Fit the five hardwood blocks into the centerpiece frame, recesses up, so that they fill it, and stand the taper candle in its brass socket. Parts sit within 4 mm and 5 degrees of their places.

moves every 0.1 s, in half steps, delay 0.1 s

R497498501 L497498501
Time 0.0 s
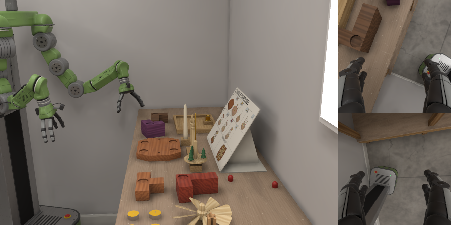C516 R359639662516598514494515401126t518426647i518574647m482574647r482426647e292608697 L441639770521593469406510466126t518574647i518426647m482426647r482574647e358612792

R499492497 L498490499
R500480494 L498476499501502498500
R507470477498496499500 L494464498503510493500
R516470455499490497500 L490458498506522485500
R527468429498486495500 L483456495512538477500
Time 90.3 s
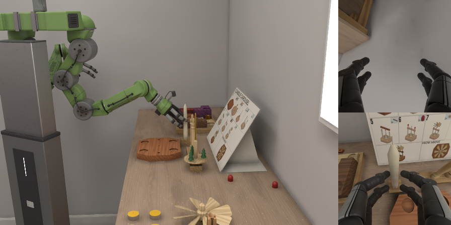C516 R515630667575567496494500400020t519484647i518520646m482518647r482480646e395614675 L371592814542565564416500554112t518564647i518436647m482436647r482564646e317607728

Rt500505500i500496500m500495500r500504500
Rt500499500i500501500m500495500r500504500
Rt500499500m500495500r500504500
Rr500504501
Rr500504500
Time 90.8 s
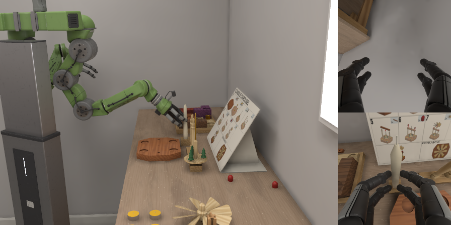C516 R515630667575567496494500400017t519486647i518519647m482511647r482486646e395614675 L371592814542565564416500554112t518564647i518436647m482436647r482564646e317607728

Rt500504499i500495499m500496499r500503499
Rt500510496i500487496m500488495r500511495
Rt500501500i500499500m500501500r500502500
Rt500505498i500493498m500495498r500506498
Rt500510495i500485494m500488494r500512494
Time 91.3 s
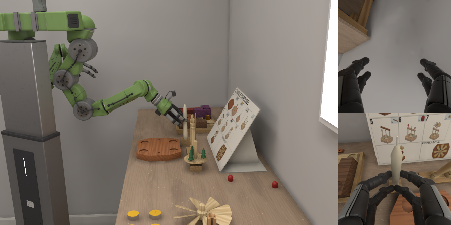C516 R515630667575567496494500400013t519488647i518517646m482506645r482493645e395614675 L371592814542565564416500554112t518564647i518436647m482436647r482564646e317607728

Rt500515493i500479491m500481490r500518491
hold
hold
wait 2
R498486499
R498472499
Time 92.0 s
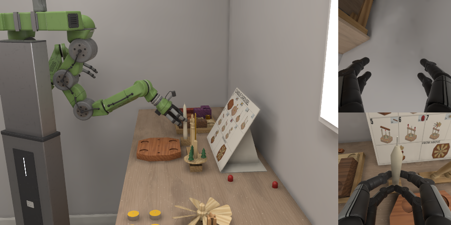C516 R515630667574567496494500400011t519490646i518517646m482504645r482494645e395614675 L371592814542565564416500554112t518564647i518436647m482436647r482564646e317607728

R498462499
R499458502
R509454521500498500500
R522454546500494500500
R536460571499490502500
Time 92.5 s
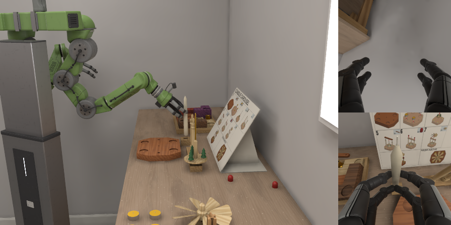C516 R517618672575566497496500400011t519490646i518517646m482504645r482494645e402611675 L371592814542564564416500554112t518564647i518436647m482436647r482564646e317607728

R545468590499486502500
R548474599501482503500
R549476602501478503500
R550478600502476501500
R550480600500476500500
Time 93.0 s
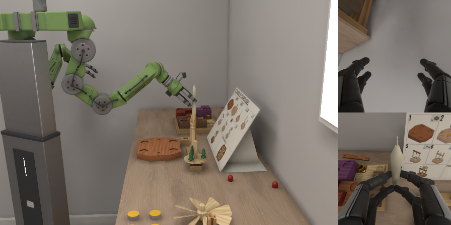C516 R531612699573568509512500401011t519490646i518517646m482504645r482494645e420607679 L371592814542565564416500554112t518564647i518436647m482436647r482564646e317607728

R549484602501474498500
R547486601503474499500
R548488599503478497500
R548492599502480496500
R543500591502482496500
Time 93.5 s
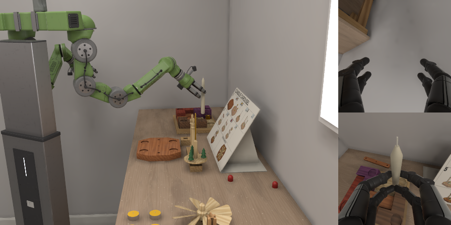C516 R545609727570568524533500405011t519490646i518517646m482504645r482494645e436601688 L371592814542565564416500554112t518564647i518436647m482436647r482564646e317607728

R536508575502486496500
R523518550
R509522525503496499500
R501520507
R498512499
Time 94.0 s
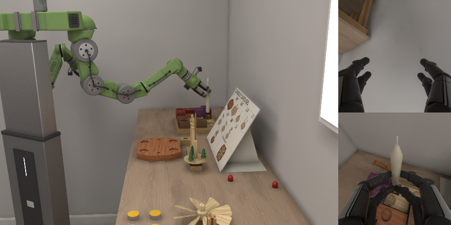C516 R551613740568567529539500408011t519490646i518517646m482504645r482494645e442599693 L371592814542565564416500554112t518564647i518436647m482436647r482564646e317607728

R497504497501500498500
hold
hold
hold
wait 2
R496496498
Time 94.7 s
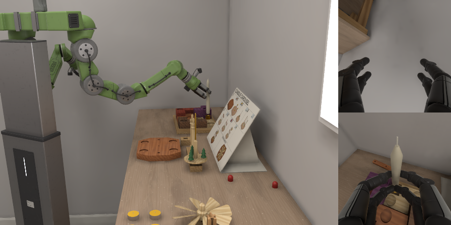C516 R551614739569567529539500408011t519490646i518517646m482504645r482494645e441600693 L371592814542565564416500554112t518564647i518436647m482436647r482564646e317607728

hold
R496496498
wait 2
R497498501
R497502503498500499500
R498506506496500500500
R498506504
R497508501
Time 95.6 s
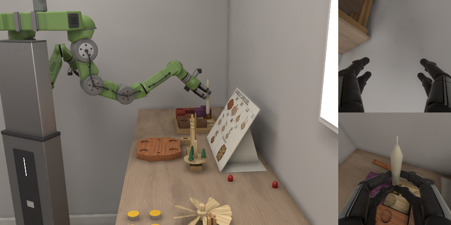C516 R551615740569567528539499408011t519490646i518517646m482504645r482494645e442600693 L371592814542565564416500554112t518564647i518436647m482436647r482564646e317607728

R496510498
R496508498
R496506498
R496508498
R497508501
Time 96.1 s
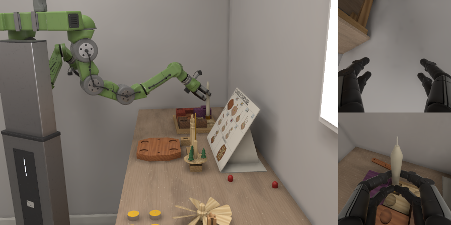C516 R551618740568567528539499408011t519490646i518517646m482504645r482494645e441601693 L371592814542565564416500554112t518564647i518436647m482436647r482564646e317607728

R498508499
R498508499
R496508498
R496508498
R496508498
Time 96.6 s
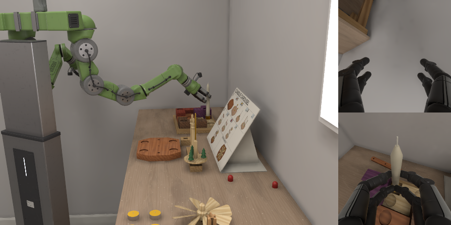C516 R551621740568567528539499408011t519490646i518517646m482504645r482494645e440602693 L371592814542565564416500554112t518564647i518436647m482436647r482564646e317607728

R496508498
R498506499
R498508499
hold
R496502498
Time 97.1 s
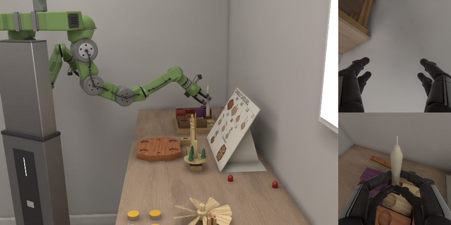C516 R551624740568567528539499408011t519490646i518517646m482504645r482494645e440602693 L371592814542565564416500554112t518564647i518436647m482436647r482564646e317607728

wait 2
R498498499t500507497i500489496m500491496r500509496
Rt499500500i500499500m500499500r500501500
Rt500499500i500501500m500501500r500499500
Rt500499500i500502500m500501500r500499500
Rt500498500i500502500m500502500r500498500
Rt500497500i500502500m500502500r500498500
